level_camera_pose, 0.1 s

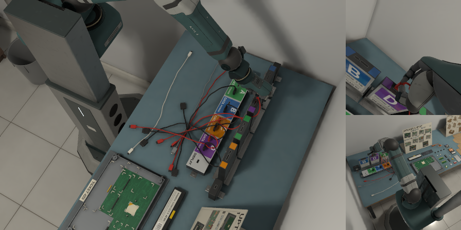R 218 1265 692, 3 100 4, 88 -1 -48, 0, tips 17 36 107, 19 54 110, 6 45 62. Base. Camera 1431, -7 89 45, 100 7 0
R554816423503600504588499452000t500500500i500500500m500500500 B500500500

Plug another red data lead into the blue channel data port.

R554818423503600504588500453000t503522486i505479483
